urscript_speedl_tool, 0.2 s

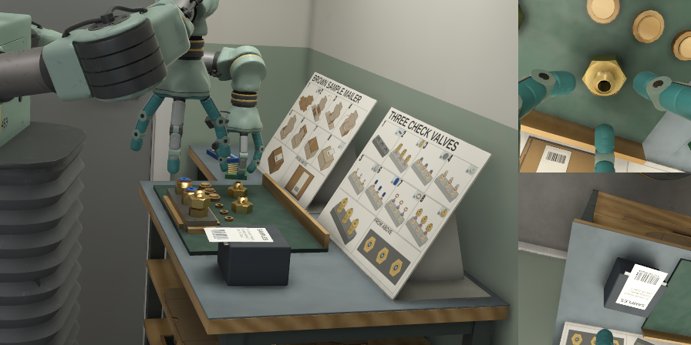R -103 316 1317, 0 100 0, 0 0 100, 142, tips 0 -82 147, 71 41 147, -71 41 147. L -11 495 1943, -1 100 -1, -93 0 37, 52, tips 0 34 146, 30 -17 147, -29 -17 147. Base. Camera 572, 2 25 97, 100 -7 0

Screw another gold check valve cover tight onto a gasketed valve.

speedl(in_tool([0.000, 0.000, 0.000, 0.00, 0.00, 0.00]), a=5) # right
rq_move(0) # right
set_thumb([0.000, 0.000, 0.000]) # right
set_index([0.000, 0.000, 0.000]) # right
set_middle([0.000, 0.000, 0.000]) # right
speedl(in_tool([-0.001, -0.003, 0.001, 0.02, -0.02, -0.01]), a=5) # left
rq_move(161) # left
set_thumb([0.000, 0.000, 0.000]) # left
set_index([0.000, 0.000, 0.000]) # left
set_middle([0.000, 0.000, 0.000]) # left
set_base([0.000, 0.000, 0.00])
